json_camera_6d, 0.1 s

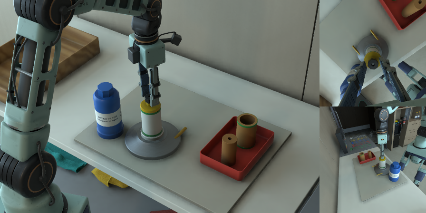R -28 -35 1508, 3 78 63, 50 53 -69, 42. Base. Camera 1116, -4 -77 -63
{"arm": {"position": [-0.028, -0.035, 1.508], "rotation": [0.867, -0.335, 0.370, 0.497, 0.530, -0.687], "gripper": 0.042}, "base": [0.000, 0.000, 0.000]}

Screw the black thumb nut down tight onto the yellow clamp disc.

{"arm": {"position": [-0.028, -0.035, 1.508], "rotation": [0.521, -0.549, 0.653, 0.853, 0.311, -0.419], "gripper": 0.042}, "base": [0.000, 0.000, 0.000]}
